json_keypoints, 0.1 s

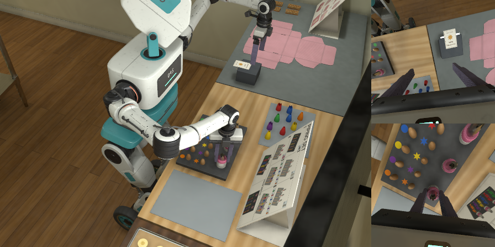R 443 -95 61, 0 0 -100, 91 42 0, 39. L 390 459 233, 0 0 -100, 0 100 0, 128. Base. Camera 698 -1017 1223, -30 64 -71, 90 44 2
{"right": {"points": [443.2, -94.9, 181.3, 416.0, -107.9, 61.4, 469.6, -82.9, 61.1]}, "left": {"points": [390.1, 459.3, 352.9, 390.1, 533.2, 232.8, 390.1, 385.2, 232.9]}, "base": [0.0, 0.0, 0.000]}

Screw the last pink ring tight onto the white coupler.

{"right": {"points": [443.7, -95.4, 180.3, 434.0, -99.5, 60.4, 452.7, -92.3, 60.3]}, "left": {"points": [390.1, 459.3, 352.8, 390.1, 533.3, 232.8, 390.1, 385.3, 232.8]}}
